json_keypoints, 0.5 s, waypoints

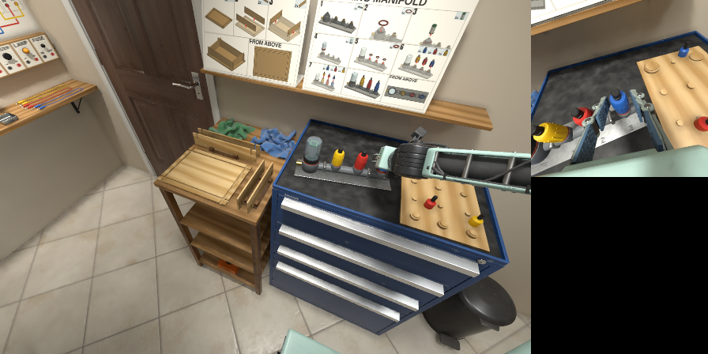R 665 27 95, 76 1 -65, 2 -100 0, 47. Base. Camera -6 167 607, 63 28 -72, 40 -92 0
{"arm": {"points": [572.9, 25.7, 173.0, 664.0, 60.8, 95.4, 665.1, -6.7, 95.5]}, "base": [0.0, 0.0, 0.000]}

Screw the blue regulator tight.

{"arm": {"points": [613.3, 50.7, 197.6, 681.6, 58.2, 93.6, 655.4, -3.9, 93.8]}, "base": [0.0, -0.1, 0.000]}
